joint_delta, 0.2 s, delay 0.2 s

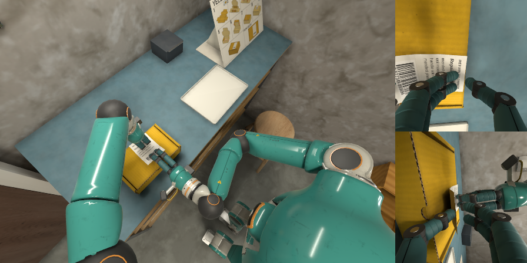R joints 76 13 -61 114 -26 -109 69, 525 52 954, 97 -6 -23, 23 -1 97, 12, tips 0 -18 145, 12 11 147, -12 11 147. L joints 130 40 -105 65 122 -68 -138, 624 40 937, 8 -15 -99, 100 -5 9, 11, tips 0 15 146, 12 -12 146, -12 -14 147. Torso joints 407. Base. Camera 355 146 1552, 19 -39 -90, -78 -62 11

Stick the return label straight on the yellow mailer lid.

R500501498497498503502494t500502499i500496499m500496499 L498499500500500501499504t500500500i500493503m500500500 B500500500
